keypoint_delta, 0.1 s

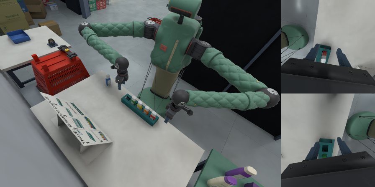R -52 763 700, 0 100 -1, 36 1 93, 58. L 271 719 417, 0 100 0, -64 0 -77, 58. Base. Camera 891, 10 76 64, 99 -12 0

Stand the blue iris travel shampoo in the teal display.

R461492537514501497484500506 L500500500 B500500500
